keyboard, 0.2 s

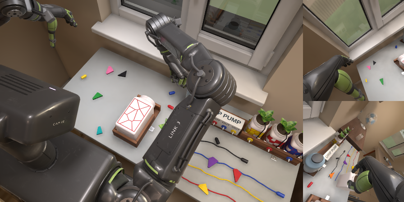R 97 710 503, -9 99 -13, 84 0 -55, 14, tips 15 26 124, 16 67 125, 6 44 73, -10 40 65, -21 39 59. L -315 609 644, 0 100 0, -46 0 -89, 96, tips 15 12 123, 21 -106 124, 4 -106 125, -13 -107 122, -28 -104 102. Base. Camera 1032, 0 86 51, 100 0 0

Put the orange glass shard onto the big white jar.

R> d9 f29 s9 k1 e17 j1 z6 thumb 0 -5 0 index -1 4 0 middle 0 0 1 ring 0 0 1 little 0 0 1
